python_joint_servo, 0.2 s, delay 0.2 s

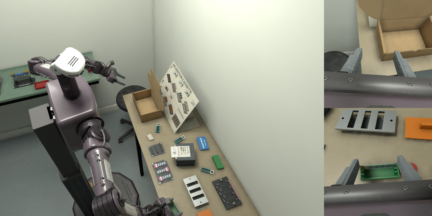R joints 54 102 -127 106 32 1 -102, 329 -494 909, 76 5 -64, 6 -100 -1, 75. L joints 105 124 -124 125 -31 1 -116, 409 399 1049, 72 -26 -64, -34 -94 0, 61. Torso joints 846. Base. Camera 42 -898 2236, 31 59 -75, 89 -46 0
right.servo_j([0.943, 1.780, -2.223, 1.859, 0.557, 0.019, -1.779])
right.gripper.move(0.075)
left.servo_j([1.840, 2.162, -2.162, 2.190, -0.533, 0.015, -2.020])
left.gripper.move(0.061)
torso.move(0.846)
base.move(0.000, 0.000, 0.000)

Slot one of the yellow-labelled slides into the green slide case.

right.servo_j([0.935, 1.732, -2.253, 1.820, 0.605, 0.013, -1.769])
right.gripper.move(0.088)
